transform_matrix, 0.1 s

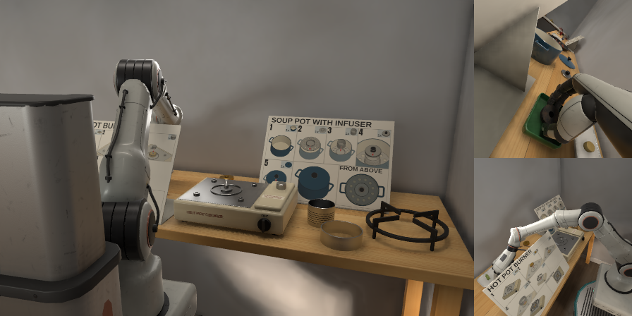R 673 325 38, 3 14 -99, 17 98 15, 45, tips 21 31 177, 34 96 178, 9 98 178, -14 60 80, -31 59 72. Base. Camera -534 -368 451, 94 22 -25, 22 -97 0
matrix: -0.986 0.167 0.025 0.673 0.169 0.975 0.143 0.325 0.000 0.146 -0.989 0.038; gripper: 0.045; thumb: 0.021 0.031 0.177; index: 0.034 0.096 0.178; middle: 0.009 0.098 0.178; ring: -0.014 0.060 0.080; little: -0.031 0.059 0.072
base: 0.000 0.000 0.000

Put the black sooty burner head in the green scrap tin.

matrix: -0.986 0.167 0.025 0.673 0.169 0.975 0.144 0.324 -0.001 0.146 -0.989 0.033; gripper: 0.030; thumb: 0.022 0.049 0.173; index: 0.033 0.087 0.176; middle: 0.008 0.090 0.176; ring: -0.014 0.061 0.079; little: -0.030 0.059 0.072
